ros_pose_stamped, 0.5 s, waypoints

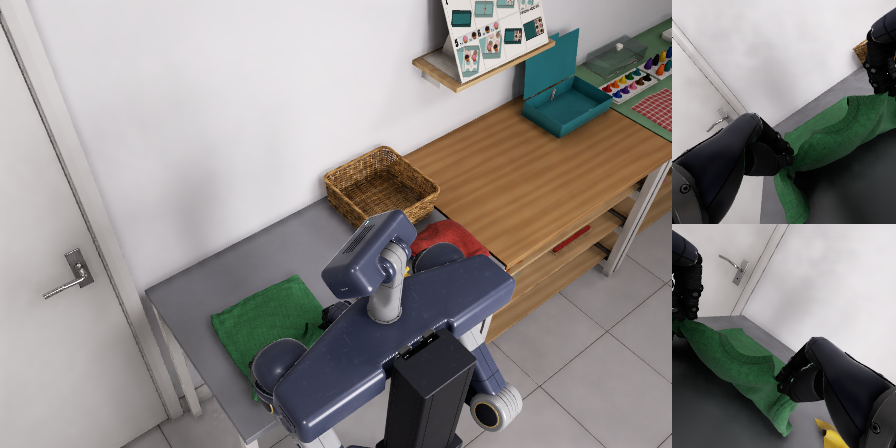R 321 -65 917, 48 19 -86, 85 15 51, 0, tips 9 39 125, 17 50 125, 4 54 127, -13 47 121, -28 49 109. L 315 125 919, 49 -16 -86, -86 10 -51, 0, tips 15 -42 125, 21 -52 126, 3 -50 126, -13 -47 122, -28 -49 109. Base. Camera -496 506 2389, 55 -41 -73, -60 -80 0
right_pose: {position: {x: 0.3209, y: -0.0648, z: 0.9174}, orientation: {x: 0.610, y: 0.746, z: 0.235, w: 0.130}}
right_gripper: {position: 0.0000}
right_thumb: {thumb_x: 0.0088, thumb_y: 0.0392, thumb_z: 0.1249}
right_index: {index_x: 0.0173, index_y: 0.0503, index_z: 0.1253}
right_middle: {middle_x: 0.0037, middle_y: 0.0537, middle_z: 0.1267}
right_ring: {ring_x: -0.0127, ring_y: 0.0468, ring_z: 0.1212}
right_little: {little_x: -0.0280, little_y: 0.0494, little_z: 0.1093}
left_pose: {position: {x: 0.3154, y: 0.1245, z: 0.9186}, orientation: {x: -0.631, y: 0.728, z: -0.228, w: 0.138}}
left_gripper: {position: 0.0000}
left_thumb: {thumb_x: 0.0145, thumb_y: -0.0416, thumb_z: 0.1252}
left_index: {index_x: 0.0213, index_y: -0.0520, index_z: 0.1261}
left_middle: {middle_x: 0.0028, middle_y: -0.0504, middle_z: 0.1256}
left_ring: {ring_x: -0.0128, ring_y: -0.0472, ring_z: 0.1218}
left_little: {little_x: -0.0278, little_y: -0.0490, little_z: 0.1089}
base: {forward: 0.0000, left: 0.0000, turn_left: 0.000}

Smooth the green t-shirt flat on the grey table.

right_pose: {position: {x: 0.3067, y: -0.0707, z: 0.8963}, orientation: {x: 0.606, y: 0.745, z: 0.242, w: 0.141}}
right_thumb: {thumb_x: 0.0168, thumb_y: 0.0647, thumb_z: 0.1149}
right_index: {index_x: 0.0199, index_y: 0.0360, index_z: 0.1192}
right_middle: {middle_x: 0.0050, middle_y: 0.0436, middle_z: 0.1222}
right_ring: {ring_x: -0.0127, ring_y: 0.0466, ring_z: 0.1211}
right_little: {little_x: -0.0279, little_y: 0.0501, little_z: 0.1093}
left_pose: {position: {x: 0.3015, y: 0.1192, z: 0.8981}, orientation: {x: -0.630, y: 0.725, z: -0.236, w: 0.147}}
left_thumb: {thumb_x: 0.0172, thumb_y: -0.0661, thumb_z: 0.1149}
left_index: {index_x: 0.0196, index_y: -0.0370, index_z: 0.1202}
left_middle: {middle_x: 0.0041, middle_y: -0.0437, middle_z: 0.1220}
left_ring: {ring_x: -0.0127, ring_y: -0.0478, ring_z: 0.1216}
left_little: {little_x: -0.0275, little_y: -0.0494, little_z: 0.1087}
base: {forward: -0.0001, left: -0.0002, turn_left: 0.000}
